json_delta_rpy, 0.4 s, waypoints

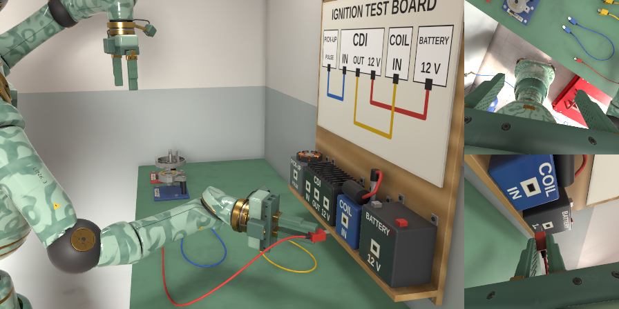R 581 -539 931, 53 -85 -6, -3 -9 100, 15. L 412 -2 1177, 0 0 -100, 0 -100 0, 110. Base. Camera 74 -1104 1291, 49 83 -26, 86 -51 -1

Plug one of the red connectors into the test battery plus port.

{"right": {"position": {"x": 9.3, "y": -31.2, "z": 4.0}, "rotation": {"roll": -5.0, "pitch": 1.6, "yaw": -6.0}, "grip": 0.00}, "left": {"position": {"x": 0.3, "y": 0.3, "z": 0.0}}}
